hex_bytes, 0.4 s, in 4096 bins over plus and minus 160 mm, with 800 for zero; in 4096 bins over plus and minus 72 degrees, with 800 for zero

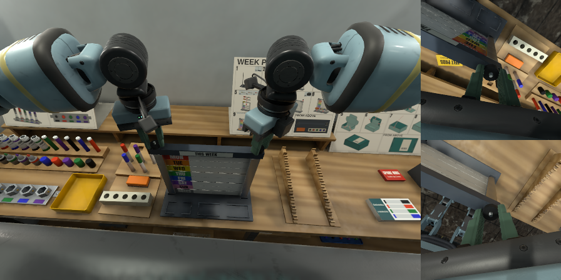R 125 335 280, 0 100 -1, 79 1 61, 24. L -144 336 295, -1 100 0, -98 -1 -21, 23. Base. Head 4 48. Camera 627, 0 74 67, 100 0 0

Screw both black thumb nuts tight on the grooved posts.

8008008007FF8028C7DA4800800800800800800DC6800800800800800
